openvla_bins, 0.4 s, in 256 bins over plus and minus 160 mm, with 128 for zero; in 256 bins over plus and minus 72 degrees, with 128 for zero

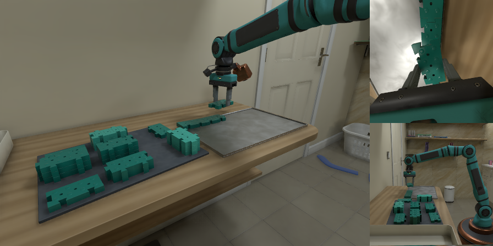R 162 -93 872, 1 93 36, -70 -24 67, 55. Camera 316, -2 -93 -36

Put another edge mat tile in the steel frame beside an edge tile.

159 141 153 128 144 133 108
